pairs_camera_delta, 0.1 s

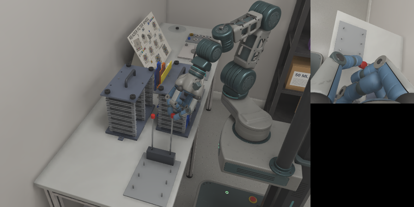R 70 39 1060, -46 87 16, -67 -47 58, 10, tips 0 -13 157, -15 0 129, 0 16 153, 23 0 97. Base. Camera 951, 1 -79 -62

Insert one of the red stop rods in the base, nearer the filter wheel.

position x=-3 y=-35 z=-22 rotation rx=+0.2 ry=+1.6 rz=+0.4 grip=-10 thumb thumb_x=+0 thumb_y=+9 thumb_z=-4 index index_x=-3 index_y=+0 index_z=-3 middle middle_x=+0 middle_y=-11 middle_z=-6 ring ring_x=+1 ring_y=+0 ring_z=+1
